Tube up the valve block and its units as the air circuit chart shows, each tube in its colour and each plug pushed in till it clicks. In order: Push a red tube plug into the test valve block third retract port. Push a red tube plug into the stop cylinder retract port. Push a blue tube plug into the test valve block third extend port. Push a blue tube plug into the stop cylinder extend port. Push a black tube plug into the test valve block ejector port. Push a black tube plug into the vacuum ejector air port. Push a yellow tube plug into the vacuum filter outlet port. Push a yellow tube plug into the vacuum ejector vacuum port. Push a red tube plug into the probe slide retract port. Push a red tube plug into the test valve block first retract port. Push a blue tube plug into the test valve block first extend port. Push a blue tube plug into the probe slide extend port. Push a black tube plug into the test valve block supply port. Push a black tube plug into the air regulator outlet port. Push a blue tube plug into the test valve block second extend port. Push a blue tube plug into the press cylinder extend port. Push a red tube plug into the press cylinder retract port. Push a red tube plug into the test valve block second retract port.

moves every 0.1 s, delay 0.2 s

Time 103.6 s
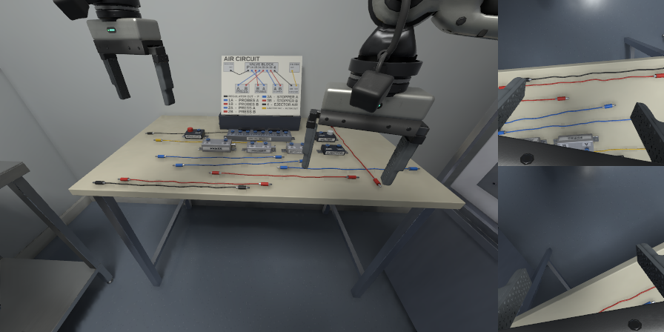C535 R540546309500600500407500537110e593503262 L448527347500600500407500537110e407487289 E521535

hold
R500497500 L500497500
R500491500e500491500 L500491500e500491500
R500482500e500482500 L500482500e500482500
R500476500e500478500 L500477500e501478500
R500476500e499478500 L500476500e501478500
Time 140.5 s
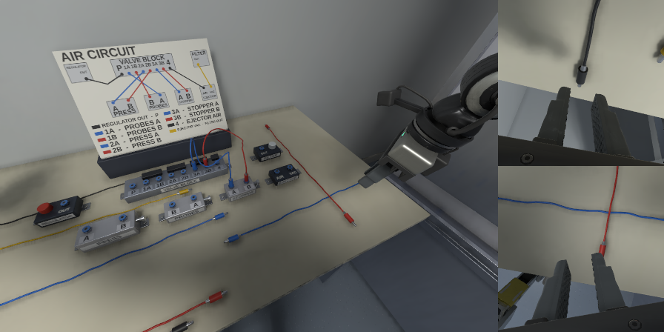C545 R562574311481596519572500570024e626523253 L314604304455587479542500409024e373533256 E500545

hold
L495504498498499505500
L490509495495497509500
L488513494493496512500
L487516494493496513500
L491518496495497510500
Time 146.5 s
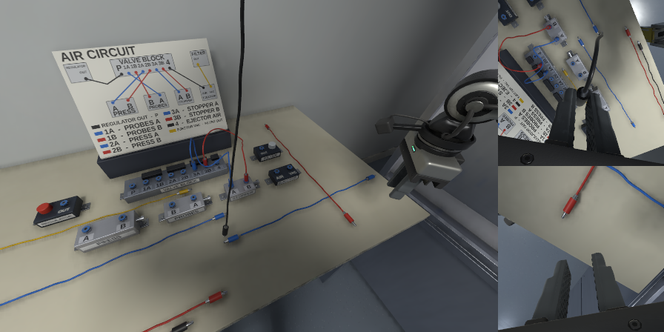C545 R582583311500600500537500593024e626525253 L494495312500600500469500405012e443465268 E500545

L566512502499485491500e542511509
L563513508499485490500e541515511
L555516510499485490500e533517513
R500500500 L526520502499488493500e499505508
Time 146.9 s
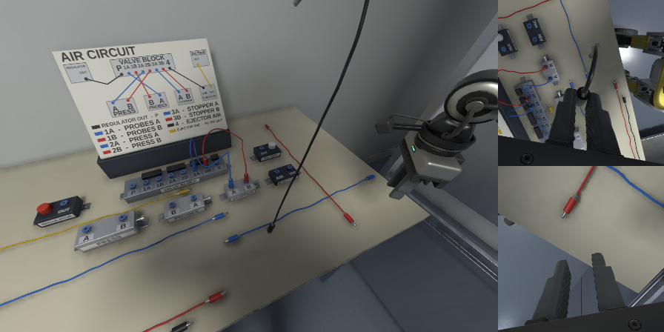C545 R582584311500600500537500593024e626525253 L520499311511599499487500401012e457467270 E500545

L495524492500492495500
L476525485501495496500
L464527480
L456528480
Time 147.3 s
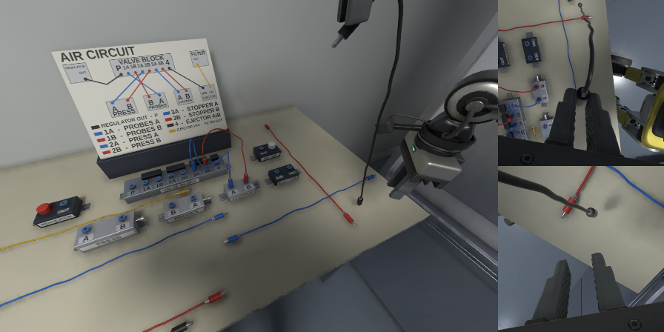C545 R583584311500600500537500593024e626525253 L526510309521598501503500400012e454468271 E500545

L449530485e444501495
L446531490e445508498
L446532495499500501500e446514500
L446533497e447520501
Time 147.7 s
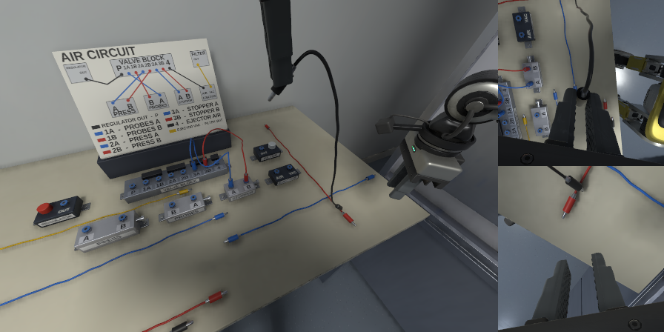C545 R583584311500600500537500593024e626525253 L504523303522598501504501400012e429467268 E500545

L444536497e448524497
L443538497e448531496
L444541496500500502500e450535494
L444542496e451542491
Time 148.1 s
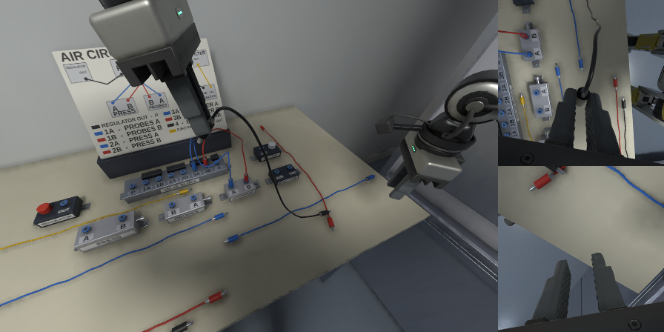C545 R582584311500600500537500593024e626525253 L483537302521598501504500400012e410474268 E500545

L445543497e453549487
L445544497499500501500e456556483
L445544495499500502500e460559476
L446543493e467559468
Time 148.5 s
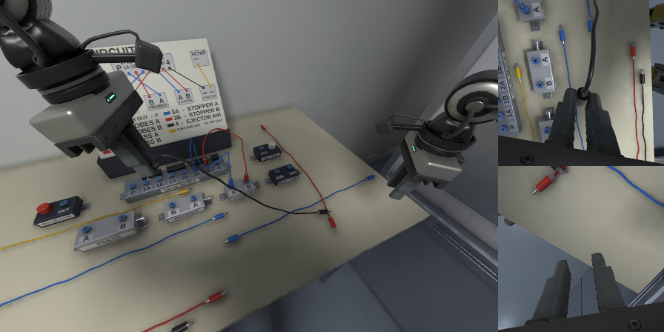C545 R583584311500600500537500593024e626525253 L455559301520598501503500400012e383500262 E500545

L449541493e476554464
L454538494500500502500e485543466
L465534498
L480530503
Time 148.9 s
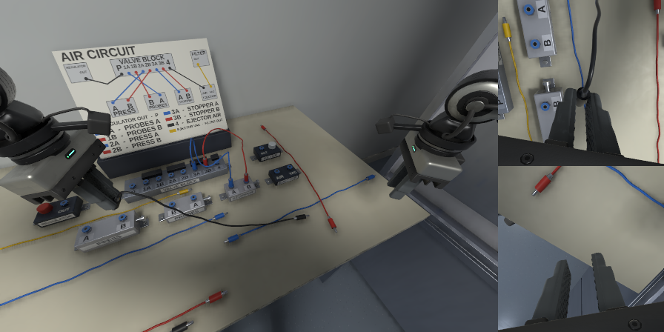C545 R583583311500600500537500593024e626525253 L433577298519598500503500400012e371524247 E500545

L503522506
L522514507
L528508505
L524505502
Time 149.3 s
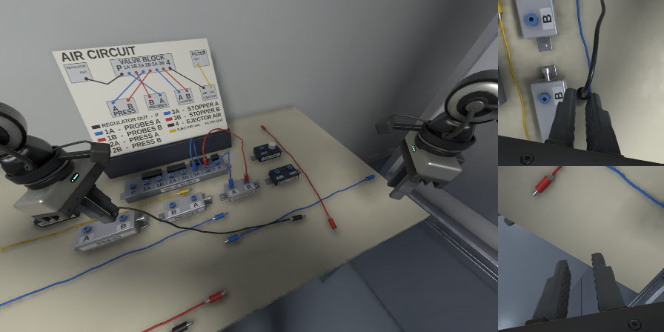C545 R583584311500600500537500593024e626525253 L433587300518598500503500400012e372525249 E500545

L513502500
hold
hold
hold
